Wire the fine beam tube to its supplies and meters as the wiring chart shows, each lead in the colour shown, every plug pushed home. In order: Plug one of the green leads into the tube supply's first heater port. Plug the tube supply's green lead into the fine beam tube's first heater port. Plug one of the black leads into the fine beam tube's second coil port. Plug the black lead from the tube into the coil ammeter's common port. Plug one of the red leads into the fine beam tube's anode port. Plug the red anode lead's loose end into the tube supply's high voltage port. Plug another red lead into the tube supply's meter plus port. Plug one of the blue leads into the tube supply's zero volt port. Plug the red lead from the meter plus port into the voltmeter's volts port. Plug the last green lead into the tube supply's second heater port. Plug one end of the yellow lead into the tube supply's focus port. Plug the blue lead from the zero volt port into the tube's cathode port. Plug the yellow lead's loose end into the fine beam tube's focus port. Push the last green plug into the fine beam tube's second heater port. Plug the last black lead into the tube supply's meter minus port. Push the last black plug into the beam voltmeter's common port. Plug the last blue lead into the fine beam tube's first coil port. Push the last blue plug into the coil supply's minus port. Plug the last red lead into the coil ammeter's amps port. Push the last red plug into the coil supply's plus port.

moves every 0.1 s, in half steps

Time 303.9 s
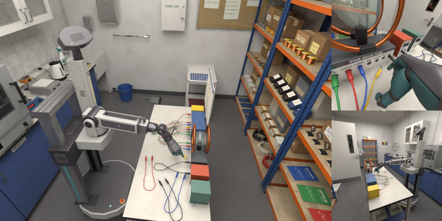C536 R529778496533591524551504414047t515502621i515592622m506536587r492531578l482532570e472731511

R503496505505460497500t503491501
R503494505505460497500
R503494505505462497500t499497500
R504496507506462498500t498499500
R504496507504462500500
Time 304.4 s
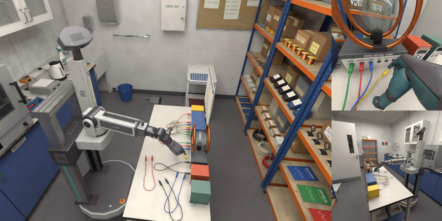C536 R529777498524589538578506438058t516495622i516599620m506536587r492531578l482532570e470731501

R503494505504462500500
R502496503506468501500t499500500
R502498503504478500500
R502498503504488500500
hold
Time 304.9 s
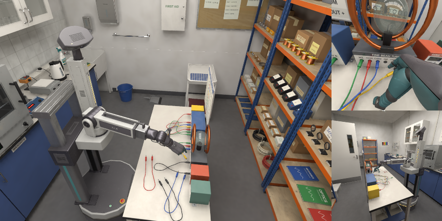C536 R529776499515588545590507456058t515495622i516599620m506536587r492531578l482532570e472730494

hold
R502500499500500500500
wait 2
R506520501
R508536502
R510540501
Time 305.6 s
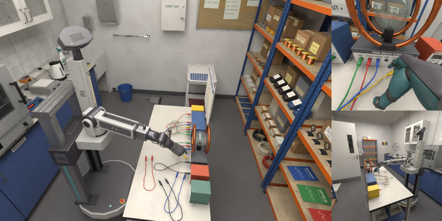C536 R530780500515588545590507457058t515495622i516599620m506536587r492531578l482532570e473733494

R507538500
R499532498
R491524497
R482512495
R475504490
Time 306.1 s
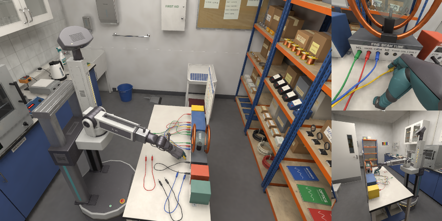C536 R528787499515588545590507457058t515495622i516599620m506536587r492531578l482532570e472739494

R471500488
R471500488
R472502490
R473502491
R475500490
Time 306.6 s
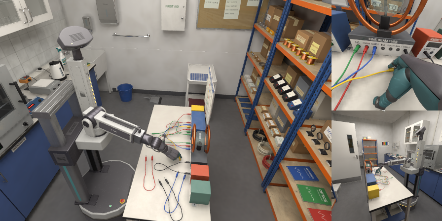C536 R520787496515588545590507456058t515495622i516599620m506536587r492531578l482532570e464739492

R480498491t500502500i500498500
R493488497t500506500i500495501
R508476502498504501500t500509500i499492502
R514476503495516503500t500509497i499491497
R514480503492528503500t500511490i500490492
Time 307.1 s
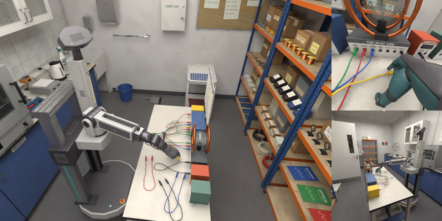C536 R520783496518589542586507449043t515505621i515589621m506536587r492531578l482532570e462735494

R513484501491538504500t500510487i501490486
R513486501492542505500t501509488i502490486
R514486503490542506500t501509492i501490491
R514486503490542506500t501509495i501490496
R513488501491542508500t501510496i501490499
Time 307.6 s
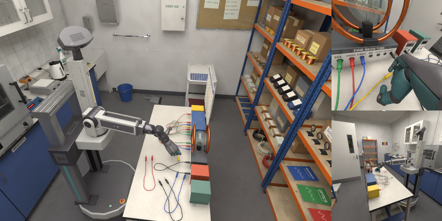C536 R523779495526593527563505422023t516518606i517575606m506536587r492531578l482532570e466731507

R511488502493542507500t501510498i501495500
R508492502495542503500t501504499i501495500
R504498502497544502500t500503500
R501504502497544499500
R501506502499544498500t500502500
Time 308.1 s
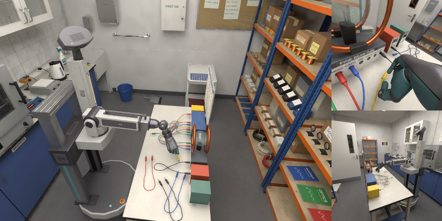C536 R524778495532594510522503403010t517527604i518567606m506536587r492531578l482532570e474729518

R499508503501544497500t500500499i500497499m500500499r500500499
R499506503501544497500t500499500i499500500m500501500
R499506503498544497500t501500500m500500501
R501506502498544497500i500501500m500500501
R501506502499544498500t500501500
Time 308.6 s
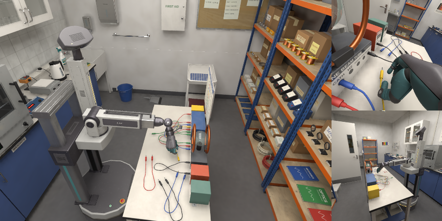C536 R524779496537593496484502401009t518528604i518567605m506536587r492531578l482532570e482731526

R500506500499544498500
R501508502497542499500
R501508502497542499500
R501506502497544499500
R501506502499542498500
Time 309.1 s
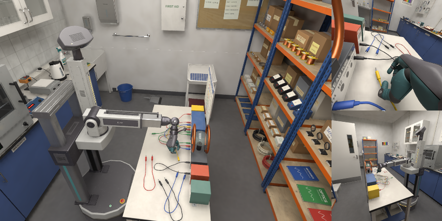C536 R523780496533592477442500418009t517528604i518567605m506536587r492531578l482532570e494733531

R500506500499534498500
R500504500498524501500
hold
R502500499500504500500
hold
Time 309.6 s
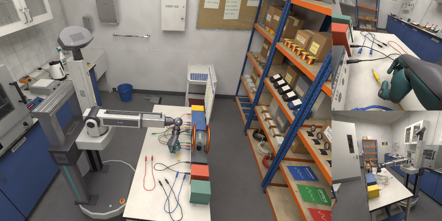C536 R523781496529591471430500428009t517528604i518567605m506536587r492531578l482532570e501734532

hold
hold
R505508492500508500500t500501500i500499500
R509514485501520497500t500504499i500496499m500499498r500499499l501500499
R513522475498534494500t500501500i500499500m500500499r499500500l500500501
R516526469496544493500t500502499i500497499l501500500
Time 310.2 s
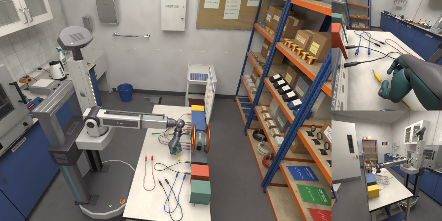C536 R525784493527590467420502439005t517530604i518565605m506536586r492531578l482532570e507737529

R517528470496542493500t500500501i500501500m500501501l500500501
R513528475497534495500
R506528484499520498500
R503528493500508500500
R502526499t500500499
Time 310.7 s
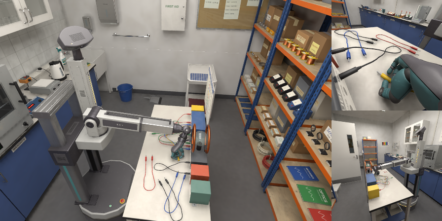C536 R527791487521588458408503462006t517530605i518566605m506537587r491532578l481532570e517744523

R502522499500500500500t500502499i500499500
R502520499t500505500i500497501
hold
Ri500498502
R504516500i500498502
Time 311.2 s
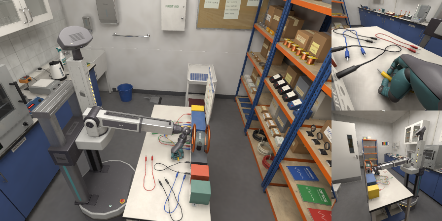C536 R527792487520588458407503462000t520533603i519560602m506537587r491532578l481532570e517745523

Rt498500501i500498502
Rt498501500i500499501m500499499r501499498l501500499
Rt498505498i500496499m500498496r501499496l502500497
Rt499509496i501493497m500498496l502499496
Rt499510496i501491496m500498496r500499496l502499496
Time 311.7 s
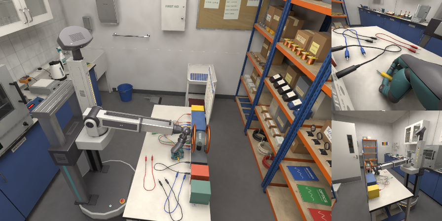C536 R526793487520589458407503462000t520536602i519558601m506535584r491531576l482531568e517745523

Rt499510496m500498496r500499496l502499496
Rm500498496r500499496l501500496
Ri502491497m500499496r500499496l501499496
Rm500499496r500499496l501499496
Rt499509496m500499496r500499496l501500496
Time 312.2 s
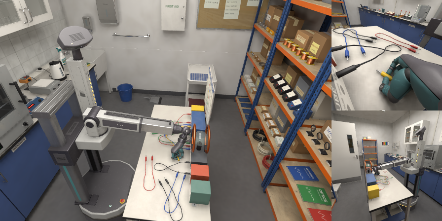C536 R527793487520588458407503462000t520537602i521558602m507533578r491530572l484530562e517745523

R503512498i500490496m500499496r500499496
R502508496t498509496m500499496r500499496
Rm500500496r500499496l500501499
R503508498
Rt500510495m500500497r500500496l500501499
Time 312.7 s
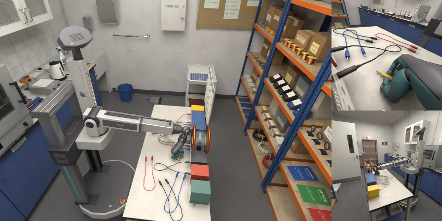C536 R527792487520588458407503462000t519537603i519558602m507532571r492528566l484531557e517745523

R502508499
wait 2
R502502499t500505498i501495498
R502498499t500500499i499500500r500500501
Rt500499500i500501500
R502500499
R502498499t500499500r500500499
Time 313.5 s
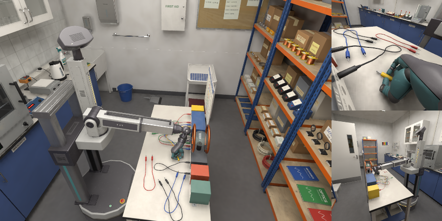C536 R527792487520588458407503462000t519536603i519560603m507532570r492528567l484531557e517745523

Rr500500499
R498502501500504500500t500496500i499503500
R496508505500508500500t500494501i499504500
R498512504500506500500t500495500i499504500
R501516502t500498500
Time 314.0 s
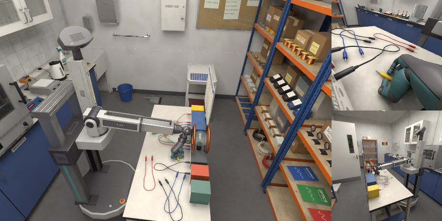C536 R526792488519588457406503465000t520532603i519561602m507532570r492528566l484531557e518745523

Rt497501501i499502503m500505517r499503512l499501514
R503514501t497503502i499499503
R502514499t497504502
Rt497504501i500498502
Rt497504501i500498502
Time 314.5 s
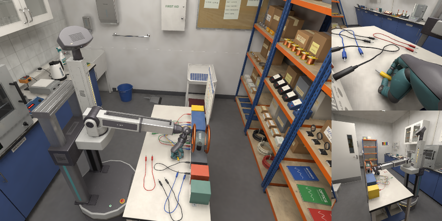C536 R526793488519588457406504466000t520533603i519559602m507536587r491531579l482532570e518745523

Rt497501501i499502503
Rt497505499i500498501m500499498r501499497l500500499
Rt498509496i501494498m500498496r501499496l501499497
Rt499512495i502491496l501499496
Rm500498496r500499496l502499496
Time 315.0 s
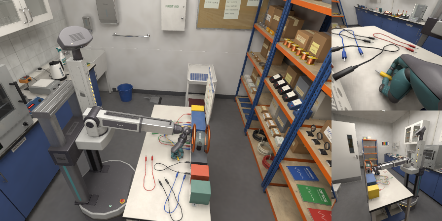C536 R526793488519588457406503466000t520536602i520558602m507535584r491531576l483531567e518745523

Rm500498496r500499496l501499496
Ri500491496m500498496r500499496l501499496
Rt498511495i500491496m500499496r500499496l501499496
Rm500499496r500499496l501500496
Rm500499496r500499496
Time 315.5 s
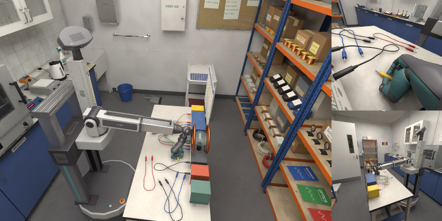C536 R526793488519588457406503466000t521537603i519557602m507532577r492529570l484530560e518745523

Rm500499496r500499496l500500498
Rm500499496r500499496l500500498
R501510497500498500500
R499494498500492500500m500500497r500500496l500501499
R496478498500482500500
R493468500498464501500t500510495m500501498r500500496
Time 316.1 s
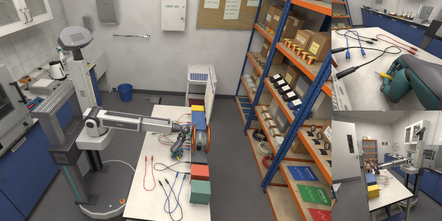C536 R526789488523588459410503456000t518537604i519558603m507532572r492529566l484531557e515743524

R491470501498450501500t500506497i501493497m500501498
R493472500498444501500i501494497r500500497
R494474502498442501500t500507496i501493496
R498480501498442501500t500509495i502491495
R503486501498442501500i502490494
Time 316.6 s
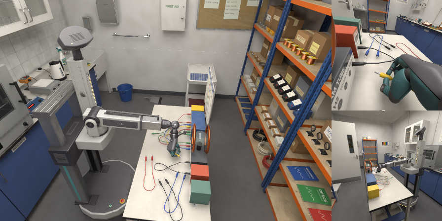C536 R525783489539589476445502416000t518537604i519558604m507533570r492528565l483531556e495737527

R508490502497442499500t501510495
R508494502497444499500
R512500500499448498500
R516504499499456498500
R521510499499476498500
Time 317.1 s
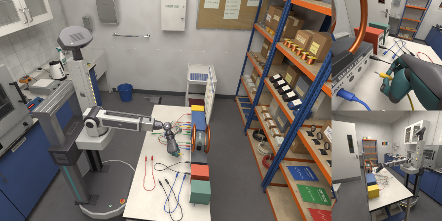C536 R528782490546588494489500401000t518537604i519558604m507533570r492528565l483531556e481736523

R522512498500492500500
R515508497t501508496i502492496
Rt500505497i501495497
Ri501496498
Rm500500501r500501498
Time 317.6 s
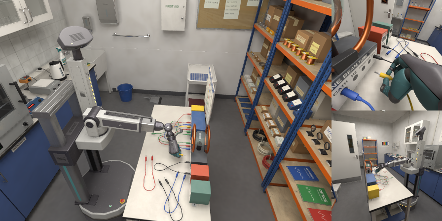C536 R531783490546588495490500401000t518537604i519559604m507533570r492528565l483531556e483738522

hold
Rt500505498l500500502
hold
hold
hold
